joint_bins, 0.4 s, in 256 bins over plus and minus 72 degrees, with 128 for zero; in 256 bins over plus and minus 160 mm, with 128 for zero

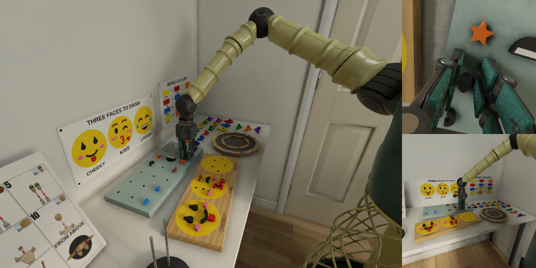R joints 133 51 15 104 -69 -49 -30, 687 -483 46, 0 -1 -100, 84 -54 1, 23. Torso joints 568. Base. Camera 751 277 510, -15 -89 -43, -99 16 0

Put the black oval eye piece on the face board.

129 129 128 128 128 127 127 20 128 128 128 128
